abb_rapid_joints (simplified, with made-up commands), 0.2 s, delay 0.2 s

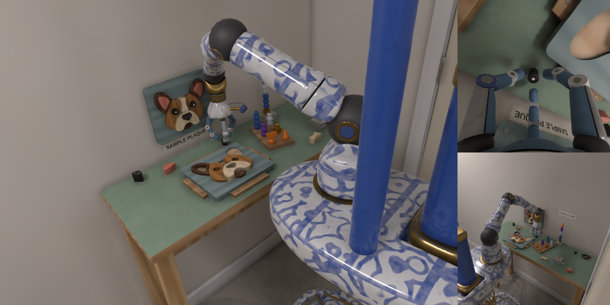R joints -18 57 -41 83 42 56 -124, 598 -70 33, 0 1 -100, 0 100 1, 37, tips 0 -27 146, 22 13 146, -23 13 146. Torso joints 579. Base. Camera -245 599 622, 66 -54 -52, -68 -72 -12
MoveAbsJ [-17.9,56.6,-41.3,83.0,41.7,56.5,-124.2], v10, fine, tool0;
g_MoveTo 37.0;
Set_thumb [0.0,-26.8,145.8];
Set_index [22.4,12.7,145.9];
Set_middle [-23.5,13.3,145.6];
Set_torso [579.4];
Set_base [0.0,0.0,0.0];

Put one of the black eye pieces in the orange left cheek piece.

MoveAbsJ [-17.6,57.3,-40.7,83.1,42.1,55.6,-124.4], v20, fine, tool0;
g_MoveTo 33.5;
Set_thumb [0.0,-26.1,147.1];
Set_index [23.1,13.6,146.7];
Set_middle [-23.1,12.8,146.9];
